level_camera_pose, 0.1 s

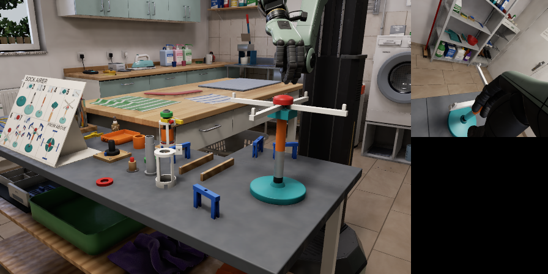R 236 104 953, -1 100 -1, 11 -1 -99, 26, tips 20 33 149, 31 77 150, 8 78 150, -13 49 80. Base. Camera 402, 0 28 96, 100 0 0
R559526488499600499511499401026t500500500i500500500m500500500r500500500 B500500500

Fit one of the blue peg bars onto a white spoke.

R563529500499600500510500400019t500502500i500501500m500499500r500499500
